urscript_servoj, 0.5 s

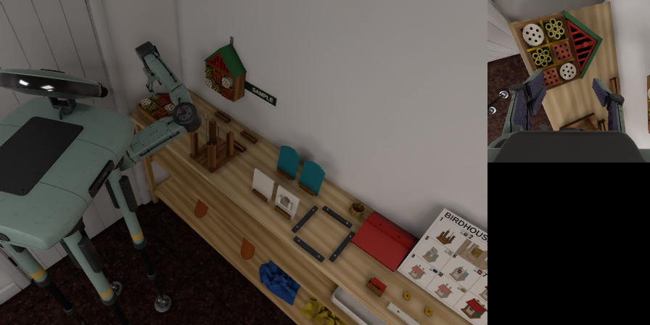R joints 58 109 -69 104 98 -93 6, 749 -13 232, 34 -1 -94, 66 -71 24, 80. Torso joints 612. Base. Camera -502 -656 1187, 67 11 -73, 22 -97 6
servoj([1.0100, 1.8977, -1.1994, 1.8179, 1.7149, -1.6185, 0.0977])
rq_move(85)
set_torso([0.612])
set_base([0.000, 0.000, 0.0000])

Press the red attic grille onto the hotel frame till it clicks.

halt
